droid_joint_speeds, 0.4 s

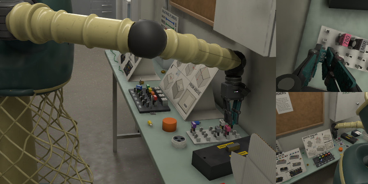R joints 91 18 70 75 88 77 125, 877 -32 909, 6 -17 -98, -92 -39 1, 12. Torso joints 745. Camera 741 -1325 1532, -17 91 -38, 98 20 2

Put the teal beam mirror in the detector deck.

[0.02, 0.00, 0.01, 0.01, 0.01, 0.02, 0.00, 1.00, 0.000]
